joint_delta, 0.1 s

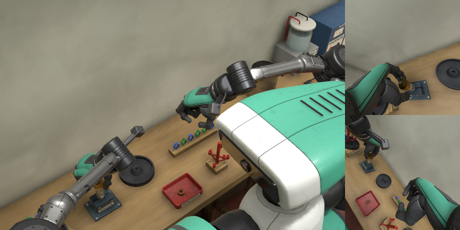R joints 113 51 -75 133 -98 84 -120, 394 -63 232, 0 0 -100, 92 39 0, 10, tips 18 29 106, 17 65 108, 6 44 75, -10 40 66, -21 39 59. L joints -30 126 41 130 70 -69 96, 468 211 120, -1 0 -100, -93 -36 1, 34, tips 15 -22 125, 23 -72 126, 6 -71 125, -10 -40 65, -22 -39 58. Torso joints 220. Base. Camera -185 446 1020, 57 -43 -70, -60 -80 -1

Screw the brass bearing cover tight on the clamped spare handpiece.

R502499501499502501500499t500500500i500500500m500500500r500500500l500499499 L447605553439583360741499t500500500i500501500m500501501r500500500l500500500 T499 B500500500
